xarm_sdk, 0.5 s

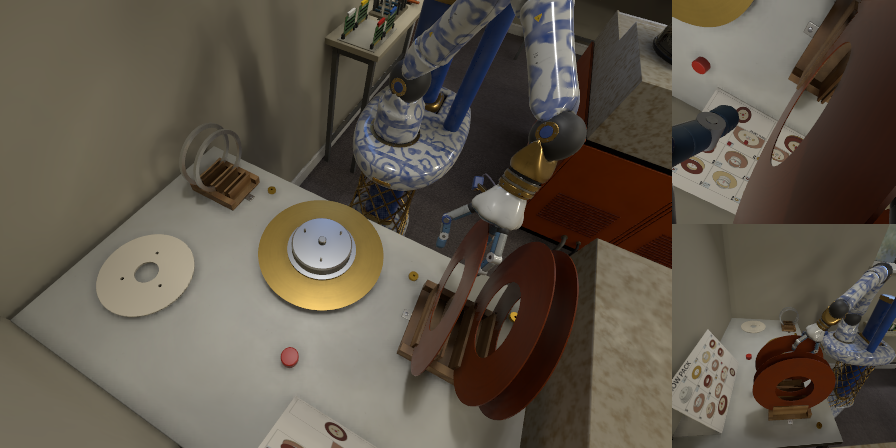R 485 282 288, 46 -10 -88, 5 99 -9, 74, tips 0 -45 147, 39 23 147, -39 23 147. Base. Camera 887 161 810, -53 -20 -82, -46 88 8
arm.set_servo_cartesian([485.1, 282.5, 288.0, -174.5, 27.4, 179.5])
arm.set_gripper_position(443)
arm.move_thumb(0.0, -45.1, 146.9)
arm.move_index(39.0, 23.1, 146.9)
arm.move_middle(-38.6, 22.5, 146.8)
base.move(0.0, 0.0, 0.0)

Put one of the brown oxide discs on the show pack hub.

arm.set_servo_cartesian([485.1, 282.6, 287.7, -174.5, 27.5, 179.6])
arm.set_gripper_position(376)
arm.move_thumb(0.0, -25.7, 147.0)
arm.move_index(39.0, 22.2, 146.0)
arm.move_middle(-38.8, 22.2, 146.8)
